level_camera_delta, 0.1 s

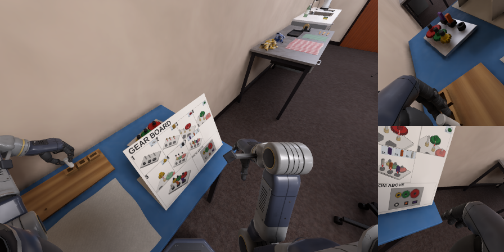R 184 466 273, 0 100 0, 0 0 100, 96, tips 15 -12 123, 21 106 124, 4 106 125, -13 107 122, -28 104 102. L -518 538 320, 2 100 -2, -67 0 -74, 10, tips 15 -34 124, 24 -57 125, 6 -59 125, -10 -42 56, -22 -42 51. Base. Head 0 46. Camera 1477, 0 72 70, 100 0 0

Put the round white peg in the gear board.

R500500500500500500500 L538496507500502500490t501486496i499508497m500507497r500500500l500500500 B500500500
